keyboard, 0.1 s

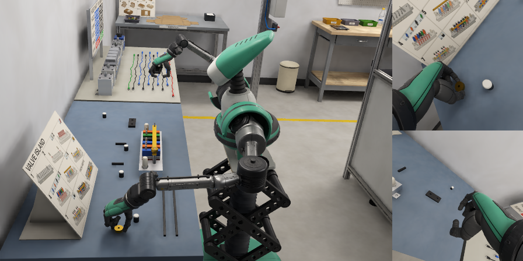R -143 673 1978, 0 100 -2, -100 0 -9, 16, tips 17 25 106, 17 68 108, 7 44 74, -10 40 66, -21 39 59. L -197 878 1047, 0 100 -1, 97 0 -25, 15, tips 15 -25 125, 15 -66 126, 6 -43 74, -10 -40 66, -22 -39 59. Base. Camera 897, 3 44 90, 100 -7 0

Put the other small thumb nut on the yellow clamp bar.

L> x15 thumb 0 -5 -1 index 1 4 0 middle 0 0 -3 ring 0 0 -2 little 1 0 -2
